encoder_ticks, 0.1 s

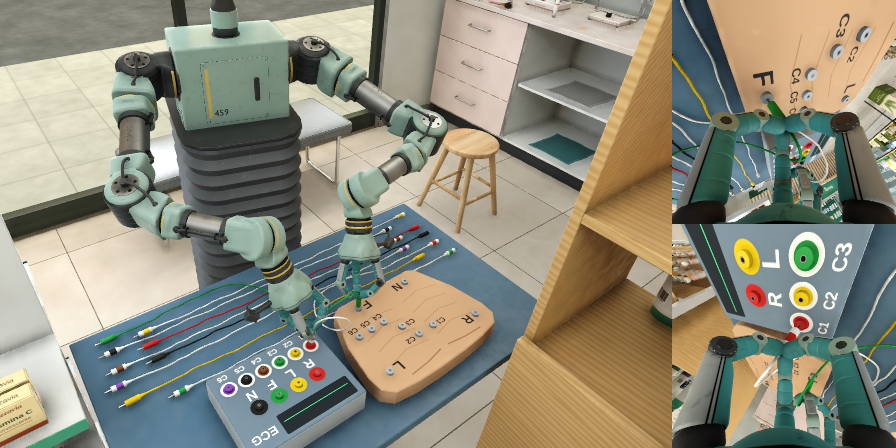R joints 72 15 -80 71 -134 72 52, 655 5 106, 34 33 -88, -92 32 -24, 1, tips 0 -9 133, 5 3 130, -8 6 133. L joints 71 37 -87 103 -153 79 93, 584 141 92, 46 -14 -88, 67 71 24, 1, tips 0 9 133, 6 -3 130, -7 -6 133. Torso joints 415. Base. Camera 1313 -240 929, -73 32 -61, 37 93 4
2864,2217,1142,2851,521,2870,2635,1,0,-9,133,5,3,130,-8,6,133,2852,2470,1053,3214,310,2945,3108,1,0,9,133,6,-3,130,-7,-6,133,415,0,0,2048

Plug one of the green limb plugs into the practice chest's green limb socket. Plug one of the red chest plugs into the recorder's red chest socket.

2863,2229,1140,2871,518,2876,2642,0,0,0,127,-1,-1,125,2,-1,124,2850,2481,1050,3232,306,2952,3114,0,0,0,127,0,0,126,4,2,124,415,0,0,2048
